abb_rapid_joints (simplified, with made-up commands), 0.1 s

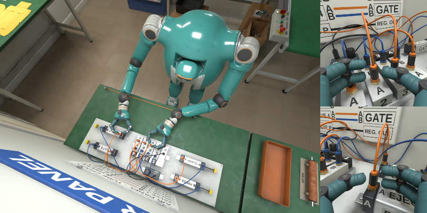R joints 10 29 -6 99 60 -13 51, 568 -261 80, 94 33 -9, 34 -93 13, 23, tips 0 -21 129, 12 20 131, -12 19 130. L joints 29 6 -42 90 -45 -35 144, 562 -61 80, 94 -33 -11, -35 -93 -15, 23, tips 0 21 130, 12 -19 130, -12 -19 130. Torso joints 483. Base. Camera 651 75 955, -35 -19 -92, -36 93 -5
T_ROB_R: MoveAbsJ [10.0,28.7,-6.3,98.9,59.8,-13.4,51.5], v10, fine, tool0;
T_ROB_R: g_MoveTo 23.2;
T_ROB_R: Set_thumb [0.0,-20.7,129.5];
T_ROB_R: Set_index [11.5,19.9,130.6];
T_ROB_R: Set_middle [-11.5,19.3,130.5];
T_ROB_L: MoveAbsJ [29.3,6.4,-41.9,89.8,-44.9,-35.4,144.2], v10, fine, tool0;
T_ROB_L: g_MoveTo 23.0;
T_ROB_L: Set_thumb [0.0,20.6,129.8];
T_ROB_L: Set_index [11.5,-19.5,130.3];
T_ROB_L: Set_middle [-11.5,-19.4,130.3];
Set_torso [482.9];
Set_base [0.0,0.0,0.0];

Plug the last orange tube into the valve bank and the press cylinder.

T_ROB_R: MoveAbsJ [6.4,28.0,-1.3,106.1,54.0,-22.9,54.9], v300, fine, tool0;
T_ROB_R: g_MoveTo 22.4;
T_ROB_R: Set_thumb [0.0,-20.8,129.8];
T_ROB_R: Set_index [11.5,19.0,130.4];
T_ROB_R: Set_middle [-11.5,19.8,130.8];
T_ROB_L: MoveAbsJ [30.0,12.7,-45.9,99.3,-33.9,-42.3,137.2], v400, fine, tool0;
T_ROB_L: g_MoveTo 23.1;
T_ROB_L: Set_thumb [0.0,20.9,130.2];
T_ROB_L: Set_index [11.5,-19.2,131.2];
T_ROB_L: Set_middle [-11.5,-19.7,130.3];
